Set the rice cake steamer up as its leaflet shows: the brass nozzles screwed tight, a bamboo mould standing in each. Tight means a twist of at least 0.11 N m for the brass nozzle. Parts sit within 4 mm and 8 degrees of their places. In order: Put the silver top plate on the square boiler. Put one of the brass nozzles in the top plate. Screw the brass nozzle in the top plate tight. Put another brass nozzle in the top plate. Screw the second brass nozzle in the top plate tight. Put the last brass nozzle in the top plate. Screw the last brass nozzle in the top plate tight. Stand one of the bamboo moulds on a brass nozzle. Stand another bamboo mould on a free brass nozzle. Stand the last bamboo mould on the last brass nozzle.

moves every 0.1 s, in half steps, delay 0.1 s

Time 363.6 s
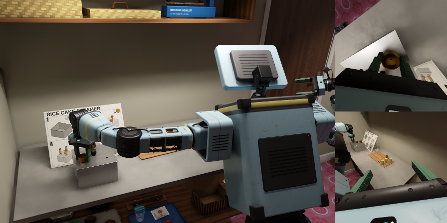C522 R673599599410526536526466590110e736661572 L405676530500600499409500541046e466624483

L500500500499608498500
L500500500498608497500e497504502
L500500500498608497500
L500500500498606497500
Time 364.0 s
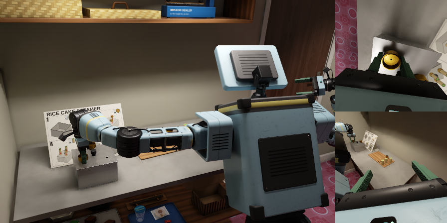C522 R673599599410526536526466590110e737661572 L405676530500600499468500595046e467624483

L500500500499606498500
L500500500499608498500
L500500500499608498500
L500500500499606498500
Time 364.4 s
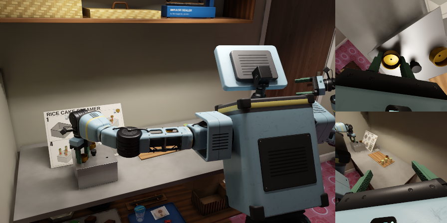C522 R673599599410526536526466590110e737661572 L405676530500600499547501588046e467624483

Re499500498 L500500500499608498500e498508501
L500500500500608497500
L501500502500614497500
L501500502500610497500
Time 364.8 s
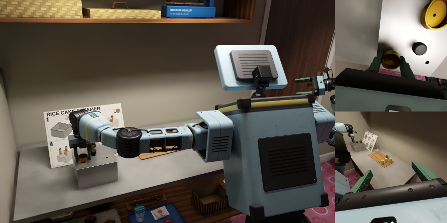C522 R673599599410526536526466590110e736661572 L405676530500600499596501527046e467625483

L501500502500606497500
L501500502500606497500
L501500502500608497500
L501500502499608496500
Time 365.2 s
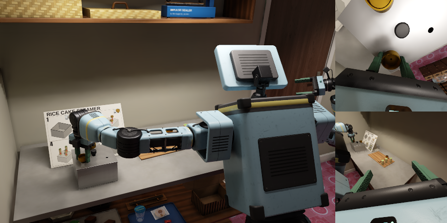C522 R673599599410526536526466590110e736661572 L405676530499600499590501457046e467624482

L501500502498608497500
L500500500498608497500
L500500500498606497500
L500502500499606498500
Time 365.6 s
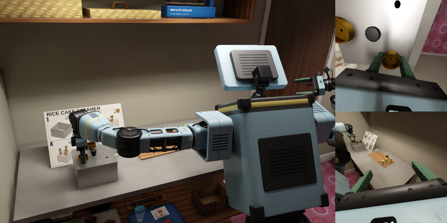C522 R673599599410526536526466590110e736661572 L405676530500600500519500402046e467624483

L501502502499600498500e498506501
L500502500499562498500
hold
hold
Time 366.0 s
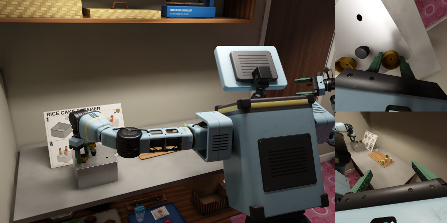C522 R673599599410526536526466590110e737661572 L405676530500600500457500410046e466624483

hold
L500500500500498500510
L500500500498488501500
L500502500498450501500
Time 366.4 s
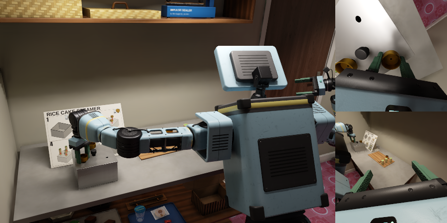C522 R673599599410526536526466590110e737661572 L405676530500600500454500411052e467624483

L500500500500412500500
L500500500500396500500
L500500500498394501500
L500500500500396503500
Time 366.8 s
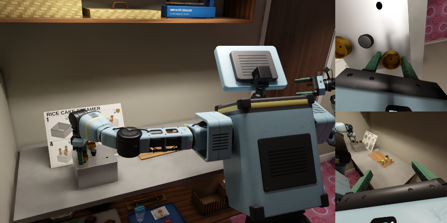C522 R673599599410526536526466590110e737661572 L405676530500600499508499400055e466624483

L500500500500396503500
L500500500501394502500
Re499500498 L500500500501394502500e500506500
L500500500500396503500
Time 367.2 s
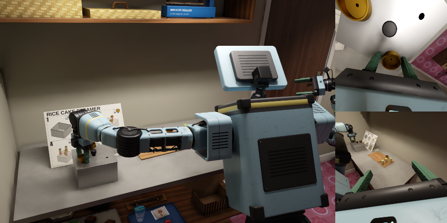C522 R673599599410526536526466590110e737661572 L405676530500600499578500437055e466624483

L501500502500392503500
L502502499500394500500
L499498498501394502500
L500500500500394503500
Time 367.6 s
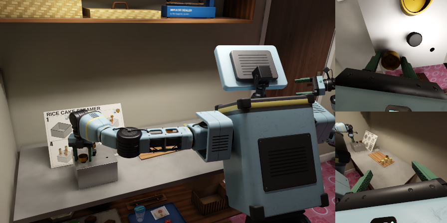C522 R673599599410526536526466590110e737661572 L406676530500600499599500512055e466624483

L500500500500394503500
L500500500500394503500
L500500500501394502500
L500500500500396500500
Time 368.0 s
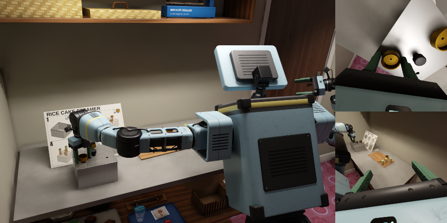C522 R673599599410526536526466590110e737661572 L406676530500600499560501580055e467624483

L499500498500396500500
Re498500501 L500500500500396503500e500508500
L500500500500402503492
L500500503500438500500
